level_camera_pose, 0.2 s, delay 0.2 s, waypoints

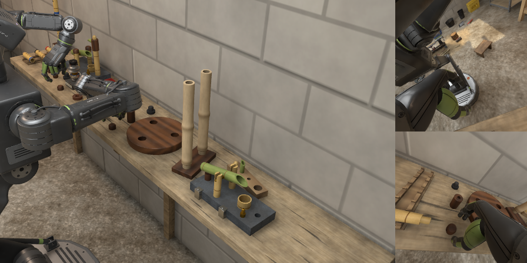R -330 912 1542, -7 99 15, 91 0 41, 51, tips 15 14 125, 24 79 125, 6 80 125, -10 40 66, -21 39 60. L -556 750 1597, 0 99 16, 69 -12 72, 51, tips 15 -14 124, 23 -79 126, 6 -79 126, -9 -40 66, -21 -39 59. Base. Camera 971, 2 53 85, 100 -4 0
R418728636493599515591500541051t500500500i500500500m500500500r500500500l500500500 L361687649500599516569488572051t500500500i500500500m500500500r500500500l500500500 B500500500

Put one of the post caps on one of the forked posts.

R418730636493599516591500541051i500501500l500500499 L361687649500599517569487571051i500499500l500500499
